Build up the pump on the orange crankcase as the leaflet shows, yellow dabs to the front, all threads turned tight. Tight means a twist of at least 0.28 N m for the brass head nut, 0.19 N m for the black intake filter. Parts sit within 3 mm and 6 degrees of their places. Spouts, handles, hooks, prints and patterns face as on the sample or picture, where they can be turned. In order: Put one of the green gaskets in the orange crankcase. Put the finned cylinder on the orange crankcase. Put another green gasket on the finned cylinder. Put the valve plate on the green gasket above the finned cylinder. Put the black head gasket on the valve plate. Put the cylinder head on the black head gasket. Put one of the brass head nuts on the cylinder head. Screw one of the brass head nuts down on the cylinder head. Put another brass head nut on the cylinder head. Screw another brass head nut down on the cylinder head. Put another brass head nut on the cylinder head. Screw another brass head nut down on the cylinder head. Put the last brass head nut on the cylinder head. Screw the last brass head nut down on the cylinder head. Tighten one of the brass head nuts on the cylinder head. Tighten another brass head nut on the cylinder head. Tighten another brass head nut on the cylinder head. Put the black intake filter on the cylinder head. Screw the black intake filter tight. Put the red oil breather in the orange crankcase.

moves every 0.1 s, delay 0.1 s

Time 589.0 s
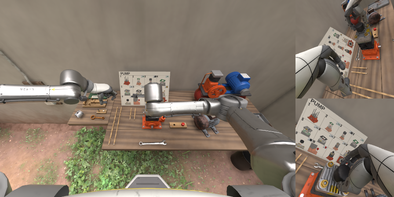C549 R507631355501600500521500598043t514521634i528580636m506580635r488547560e589594317 L441625353500600500421500439013t516470622i518428623m507453580r489457571e357544286 E500549

R505478498500500501500t499494500i499506500m500506500r500499502
R512482497500499501500m500507500r501498506
R525499496500498501500t499497500i498504500m500504500r501497507
R536516495501497502500m501500500r500498507e541502479
R543530494501497503500t500501500i499500500m500499500r500499505e549505470
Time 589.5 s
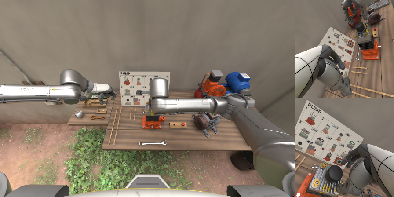C549 R514626355500600500519500598055t513515634i526586636m506587635r489544566e594592316 L441625353500600500421500439013t516470622i518428623m507453580r489457571e357544286 E500549

R544534494501496503500m500499500r500500504e549505466
R543536493500496503500
R542536493500496503500r500500501
R541538494500496503500
R541538494501496503500e535499462
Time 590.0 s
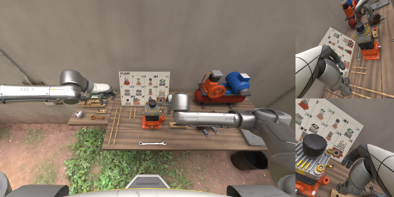C549 R534644352494600501512500599053t513516634i526586636m507586635r489544571e617594299 L441625354500600500421500439013t516470622i518428623m507453580r489457571e356544286 E500549

R541538494501496503500
R541538494500497503500
R541538494500497503500
R540538495501496503500
R536537495501496503500e515498474
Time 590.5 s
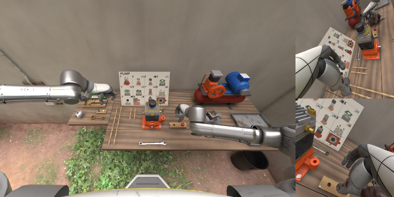C549 R555664349490599500506500600053t513516634i526586636m507586635r489544571e632594280 L441625354500600500421500439013t516470622i518428623m507453580r489457571e356544286 E500549

R532535495500497503500
R524528496500498502500
R516521497500498502500
R507511499501499501500
hold
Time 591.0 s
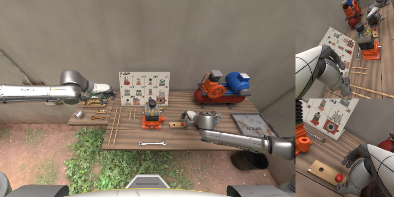C549 R567679348486599500500500600053t513516634i526586636m507586635r489544571e637595269 L441625354500600500421500439013t516470622i518428623m507453580r489457571e356544286 E500549

R500500499
hold
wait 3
R499498499
hold
hold
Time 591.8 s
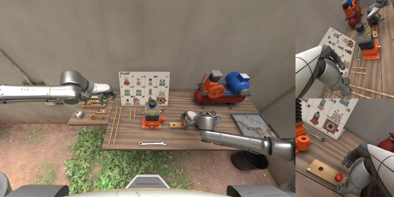C549 R567679348486599500501500600053t513516634i526586636m507586635r489544571e637595269 L441625354500600500421500439013t516470622i518428623m507453580r489457571e356544286 E500549

hold
R500505499t500503500i500497500m500497500
R500510499t501506500i500495500m500495500
R499512499t501505500i500495500m500495500
R500510500t501504500i500494500m500495500
R500510500t501503500i500494500m500495500
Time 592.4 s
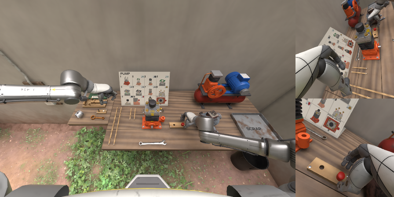C549 R567683348486599500501500600043t514521634i526581636m507581635r489544571e636598268 L441625354500600500421500439013t516470622i518428623m507453580r489457571e356544286 E500549

R500508499t501503500m500496500
R500505498t501503500
R500501499t500506499i500496499m500497499r500500499
Rt500500501i500500499m500499500r500499500
Rt500502500i500499500m500498500r500500501
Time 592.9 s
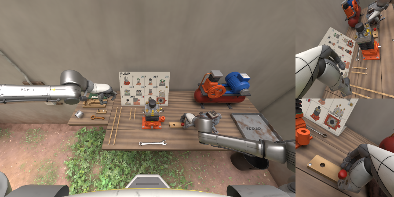C549 R567686348486599500501500600032t515527634i526574635m507575635r489544571e634600268 L441625354500600500421500439013t516470622i518428623m507453580r489457571e356544286 E500549

Rt500499500i500499500r500500501
Rt501504500i500497501m500496500
Rt501504500i500496500m500495500
Ri500496500m500495500
Rt501504500i500494500m500495500
Rt501504500m500495500
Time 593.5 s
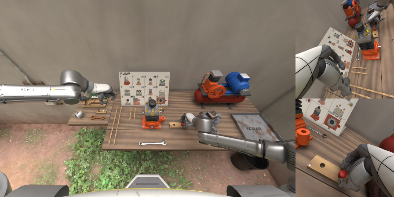C549 R567686348486599500501500600024t515530634i526570635m506570635r489543572e634600268 L441625354500600500421500439013t516470622i518428623m507453580r489457571e356544286 E500549

Ri500495500m500495500
Rt500499500i500494500m500499500
Rt500501500i500499500m500499500
Rt501510498i499497499m500496498r500500498
Rt502516496i498495498m500493497r500500497
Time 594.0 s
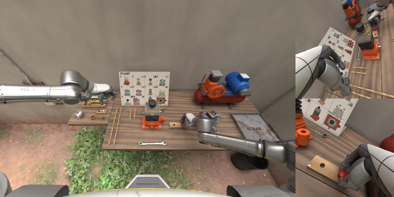C549 R567686348486599500501500600018t515531634i526564636m507566636r489543572e634600268 L441625354500600500421500439013t516470622i518428623m507453580r489457571e356544286 E500549

Rt501515496i499494498r500500497
Rt501515496i499492497m500492497r500500497
Rt501514496r500500497
Rt501514496r500500497
Rt501515496r500500497
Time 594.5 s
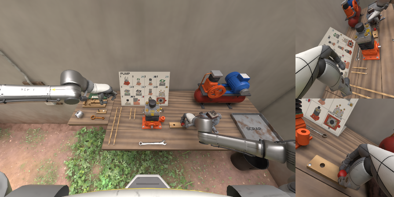C549 R567686348486599500501500600015t516533634i526564635m507565635r489543567e634600268 L441625354500600500421500439013t516470622i518428623m507453580r489457571e356544286 E500549

R500498499t501515496r500501497
R500494499t501515496r500501497
R500489499t501515496r500501497
R498484499t501515496e504489507
R495481500t501515496r500501498
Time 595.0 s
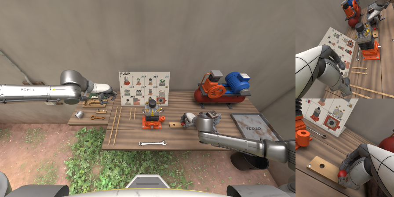C549 R567684348486599500501500600015t516533634i526564635m507565635r489545562e635599268 L441625354500600500421500439013t516470622i518428623m507453580r489457571e356544286 E500549

R486478502t501515496
R475475504t501515496r500502499
R463474507t501515496
R455475509t501515496e480506530
R450478509t501515496e474509534
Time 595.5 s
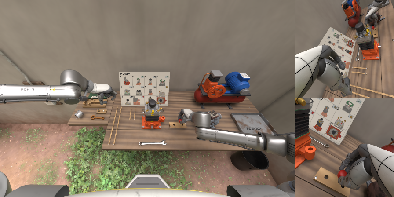C549 R558673350486599500501500600015t516533634i526564635m507565635r489547560e634596274 L441625354500600500421500439013t516470622i518428623m507453580r489457571e356544286 E500549

R449481509t502517495i498492498m499492497e471511534
R452486508t502519494i498491497m499491496e468513531
R457490508t502521493i498490497m499490496e469513526
R470499505t501514496i499492498m500493497e475511517
R483507502t501514496
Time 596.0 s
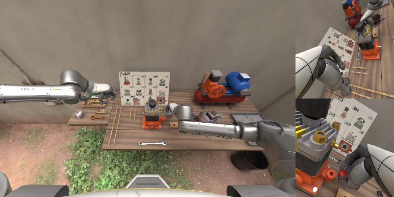C549 R534665355486599500501500600015t516534634i526564636m506565635r489547560e620602289 L441625354500600500421500439013t516470622i518428623m507453580r489457571e357544286 E500549

R493506500t501514496i498492497
R499503499t501514496
R501500499t501514496
Rt501514495
Rt501514496
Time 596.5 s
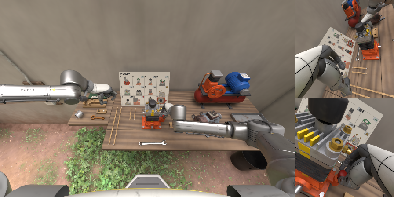C549 R529667356486599500501500600015t516533634i526564636m507565635r489547560e616605291 L441625354500600500421500439013t516470622i518428623m507453580r489457571e356544286 E500549

R501502499t501515496
R501504499t501515496i499493498
R501504499t501515496
R501503499t501515496
R501502499t501515495
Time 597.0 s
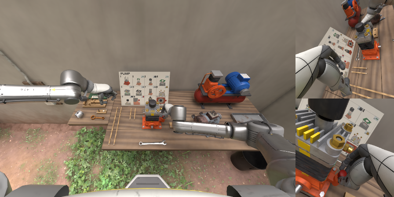C549 R529668356486599500501500600015t516533634i526564636m507565635r489547560e616605291 L441625354500600500421500439013t516470622i518428623m507453580r489457571e357544286 E500549

R501502499t501514495
R501502499t501514495
R500502499t501514496
Rt501514496
Rt501514496
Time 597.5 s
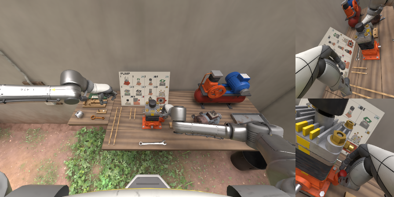C549 R529670356486599500501500600015t516533634i526565636m507565635r489547560e615606290 L441625354500600500421500439013t516470622i518428623m507453580r489457571e357544286 E500549

R501500499t501514496
Rt501514496
Rt501514496
R501502499t501514496
R501504499t501514496
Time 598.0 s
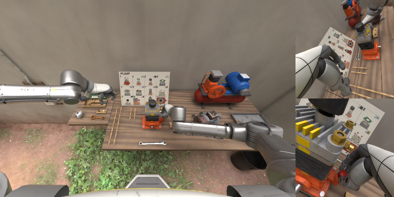C549 R529670356486599500501500600015t516533634i526564636m507565635r489547560e615606290 L441625354500600500421500439013t516470622i518428623m507453580r489457571e357544286 E500549

R500506499t501515496i498492497
R500507499t502517495i498491497m500492497
Rt502519494i498490496m500491496
Rt502520493
Rt502520494
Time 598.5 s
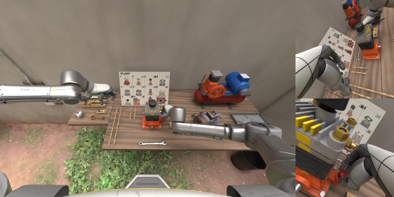C549 R529671356486599501501500600015t516533634i526564635m507565635r489547560e615607290 L441625354500600500421500439013t516470622i518428623m507453580r489457571e357544287 E500549

Rt502520494
Rt501515496i498493498m499493497
Rt500505499i499497499m500497499
Rt500499500i500501500m500501500
hold
Ri500501500m500501500
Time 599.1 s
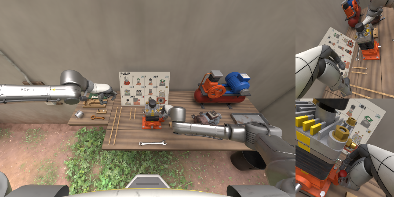C549 R529672356486599500501500600017t515532634i526565635m507566635r489547560e615607290 L441625354500600500421500439013t516470622i518428623m507453580r489457571e357544287 E500549

R501496498t500499500i500501500m500501500
R501490498t500498500i500503500m500503500
R501486499t499494500i500508500m500508500r500499503
R500487499500500501500t499495500m500507500r500497506
R500492499t500498500i500504500m500504500r500497507
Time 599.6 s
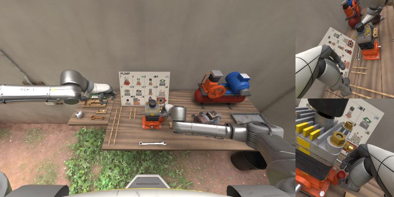C549 R529668356486599500501500600028t515528634i526571635m507572635r489546562e615606290 L441625354500600500421500439013t516470622i518428623m507453580r489457571e357544286 E500549

Rt500501500r500498507
hold
Rr500500503
R501499499t500502500i499498500m500499500r500500502
Rt501504500i499495500m500495500
Rt501504500i500495500
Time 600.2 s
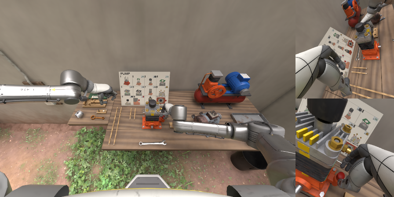C549 R529667356485599500501500600029t515528634i526573635m507574635r489543571e616605290 L441625354500600500421500439013t516470622i518428623m507453580r489457571e357544286 E500549

Rt501504500i500495500m500495500
Rt501503500i500495500m500495500
Rt500503500i500495500m500495500
Rt500503500i500494500m500495500
Rt501503500i500494500m500495500
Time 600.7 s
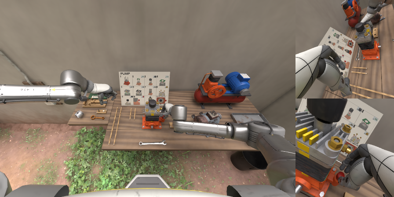C549 R529667356485599500501500600016t516533634i526565636m507566635r489543571e616605290 L441625354500600500421500439013t516470622i518428623m507453580r489457571e357544286 E500549

Rt501504500i500494500m500495500
Ri500494500m500495500
Rt501504501i500495500m500495500
Rt501504501m500495500
Rt501504500
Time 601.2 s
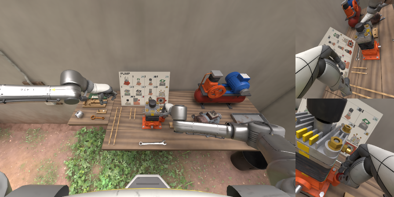C549 R529667356485599500501500600003t517538634i526556636m507558636r489543571e616605290 L441625354500600500421500439013t516470622i518428623m507453580r489457571e357544286 E500549

Rt501506500
Rt501505499i499498499m499497499
R500503499t501513495i498494497m499492496r500500498
R500506498t502517493i498492496m499490495r500500497e498500503
R501508497t501514494m499492496r500500497e498501502
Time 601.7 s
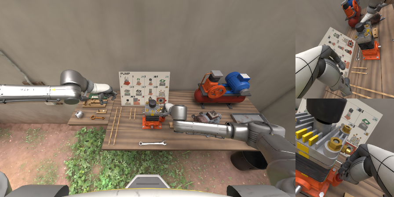C549 R529667356485599501501500600000t518545634i525555636m507555635r489543571e616605290 L441625354500600500421500439013t516470622i518428623m507453580r489457571e357544286 E500549

R501509496t500504499i499496499m500498500r500500497
R501511496t501512496i498493498m499494498r500500497
R501513496t502522490i496487494m499490495r500500497
R501515496t503525488i495485493m499488494r500500497
R501517495t503525488r500501497
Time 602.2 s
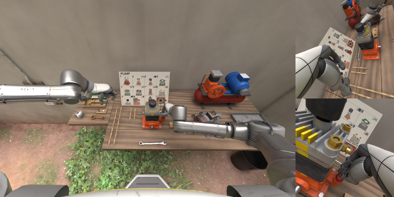C549 R529668357485599501501499600000t518547633i526554636m507554634r489543566e616605291 L441625354500600500421500439013t516470622i518428623m507453580r489457571e357544287 E500549

R501514497t502521490r500501497
Rt501519491m501499500
Rt501518491r500501498
Rt501518491
R501509498t501517491i497482492r500501499 Lt500503500i500498500
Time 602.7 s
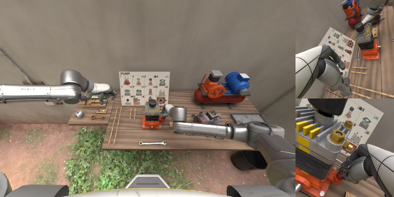C549 R529669356485599501500499600000t519553631i525559637m506544630r489545562e616606291 L441625354500600500421500439013t516470622i518428623m507453580r489457571e357544287 E500549

R501501499t498500500i501498499m501512505r500500502 Lt499506500i499495500
R500491500t493465506i503529503m503541509r500499506 Lt498509500i499492500
R501481500499497499500t490441503i503547500m502564506r500497508 Lt498511502i499490502
R505475499500494499500t491443501i499547497m501554504r500498507 Lt497511505i499489505
R514473498501489498500t495466496m498532497r500500505e519469506 Lt498510508i500489508
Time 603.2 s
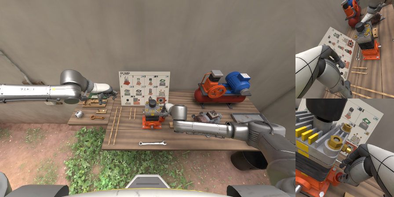C549 R529666355485599500499500600043t514524637i528585640m509581639r489544567e617604291 L441625354500600500421500439026t515479622i517420624m507453580r489457571e357544286 E500549

R522472497501484497500e527460503 Lt497509510i500493509
R528472497500481496500i499503499 Lt498509506i500490506
R532474497500480497500 Lt498511503i500490503
R533474497501480497500 Lt498510501i500488501
R534474497501480497500 Lt498512500i500489500
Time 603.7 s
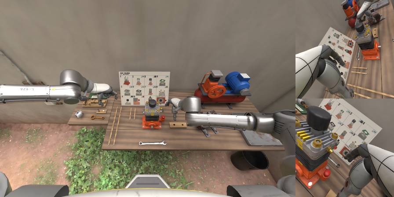C549 R540653355491600498473500596104t509490633i526612635m507613636r489544571e630585291 L441625354500600500421500439051t511494634i516402635m507453580r489457571e356544286 E500549

R534475497501479497500 Lt498511499i500490499
R534476497501480497500 Lt499508499
R532479497502482497500
R529481497502483497500
R523485497501487498500
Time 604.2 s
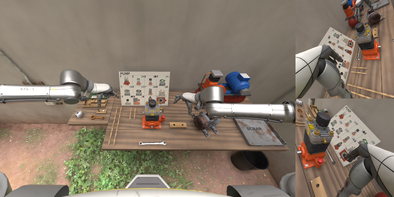C549 R557641354498600499441500581104t509490633i526612635m507613636r489544571e641561284 L441625354500600500421500439073t509510633i516388634m507453580r489457571e356544286 E500549

R516488498501491499500
R509494498500495499500
hold
R500499499
hold
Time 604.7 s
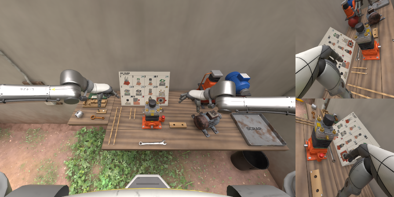C549 R565636353500600500430500571104t509490633i526612635m507613636r489544571e643550281 L441625354500600500421500439073t509510633i516388634m507453580r489457571e356544286 E500549

hold
hold
hold
L499499498
hold
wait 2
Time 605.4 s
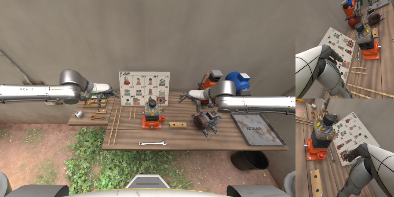C549 R565636353500600500430500571104t509490633i526612635m507613636r489544571e643550282 L441625353500600500421500439073t509510633i516388634m507453580r489457571e356544286 E500549

hold
hold
hold
hold
hold
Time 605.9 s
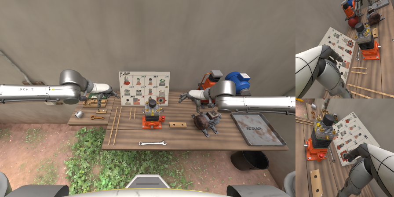C549 R565636353500600500430500571104t509490633i526612635m507613636r489544571e643550282 L441625353500600500421500439073t509510633i516388634m507453580r489457571e356544286 E500549

hold
hold
hold
hold
hold
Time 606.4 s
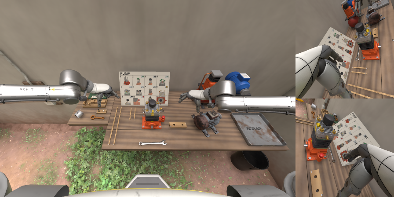C549 R565636353500600500430500571104t509490633i526612635m507613636r489544571e643550282 L441625353500600500421500439073t509510633i516388634m507453580r489457571e356544286 E500549

done
